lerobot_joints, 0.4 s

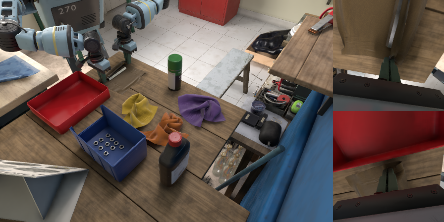R joints 111 22 -98 90 -96 79 -38, 519 -79 29, 1 0 -100, -96 -29 -1, 2. L joints 103 28 -89 105 76 -88 4, 463 93 31, 0 0 -100, -95 -30 0, 2. Torso joints 402. Base. Camera 1390 -309 750, -54 38 -75, 58 81 -1
{"right_j1.pos": 110.9, "right_j2.pos": 22.3, "right_j3.pos": -97.9, "right_j4.pos": 90.4, "right_j5.pos": -96.2, "right_j6.pos": 79.5, "right_j7.pos": -38.0, "right_grip.pos": 2, "left_j1.pos": 102.8, "left_j2.pos": 28.5, "left_j3.pos": -88.8, "left_j4.pos": 104.8, "left_j5.pos": 76.3, "left_j6.pos": -87.6, "left_j7.pos": 3.9, "left_grip.pos": 2, "t1.pos": 401.8, "forward.pos": 0.0, "left.pos": 0.0, "turn_left.pos": 0.0}

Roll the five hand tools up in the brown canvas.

{"right_j1.pos": 112.1, "right_j2.pos": 21.0, "right_j3.pos": -96.8, "right_j4.pos": 87.6, "right_j5.pos": -93.0, "right_j6.pos": 82.3, "right_j7.pos": -40.0, "right_grip.pos": 4, "left_j1.pos": 103.9, "left_j2.pos": 28.4, "left_j3.pos": -87.4, "left_j4.pos": 103.4, "left_j5.pos": 79.2, "left_j6.pos": -89.1, "left_j7.pos": 1.7, "left_grip.pos": 3, "t1.pos": 401.8, "forward.pos": 0.0, "left.pos": 0.2, "turn_left.pos": 0.0}
